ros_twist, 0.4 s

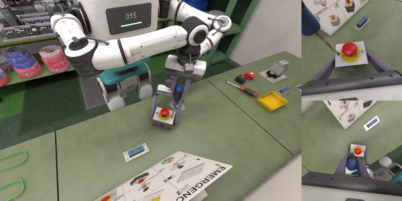R 465 38 226, 1 0 -100, -78 -63 -1, 35. L 428 20 31, 39 -44 -81, -75 -67 0, 121. Base. Camera 723 -273 638, -54 37 -76, 53 84 3

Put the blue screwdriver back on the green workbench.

right_twist: {linear: {x: 0.000, y: 0.000, z: 0.019}, angular: {x: 0.00, y: 0.00, z: 0.00}}
right_gripper: {position: 0.000}
left_twist: {linear: {x: -0.012, y: 0.014, z: 0.053}, angular: {x: 0.00, y: 0.00, z: 0.00}}
left_gripper: {position: 0.121}
cmd_vel: {linear: {x: 0.000, y: 0.000}, angular: {z: 0.000}}
